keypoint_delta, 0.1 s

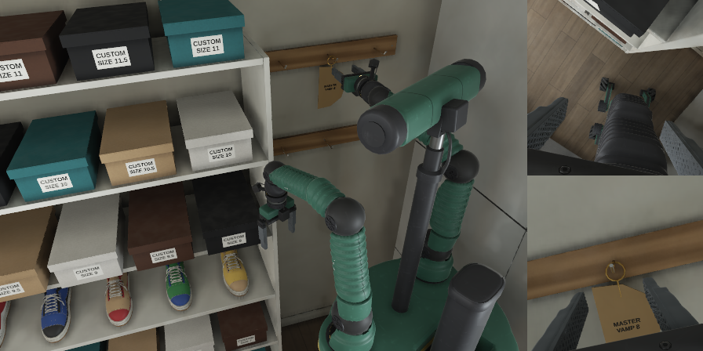R 267 501 1387, -25 -1 97, 97 0 25, 66. L 2 921 980, 0 100 0, 78 0 62, 110. Camera 2169, -3 56 83, 100 5 0

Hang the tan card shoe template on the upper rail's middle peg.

done
